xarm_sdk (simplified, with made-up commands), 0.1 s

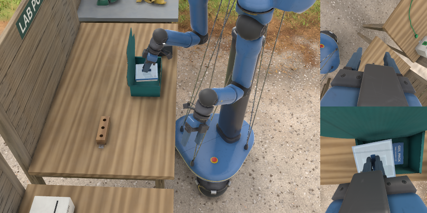R 372 -193 147, 34 -15 -93, -41 -91 -1, 13. L 403 346 164, 40 16 -90, 91 -1 40, 66. Base. Camera 874 1061 1346, -28 -60 -75, -90 44 -2
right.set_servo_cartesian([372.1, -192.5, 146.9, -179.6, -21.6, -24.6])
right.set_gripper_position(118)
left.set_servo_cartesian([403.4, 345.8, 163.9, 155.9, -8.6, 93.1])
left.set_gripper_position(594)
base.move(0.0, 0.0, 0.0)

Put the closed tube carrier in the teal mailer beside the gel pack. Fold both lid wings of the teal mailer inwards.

right.set_servo_cartesian([370.6, -211.3, 142.6, -180.1, -22.1, -28.9])
right.set_gripper_position(70)
left.set_servo_cartesian([403.7, 346.0, 163.6, 155.9, -8.6, 93.1])
base.move(-0.2, 0.0, 0.0)
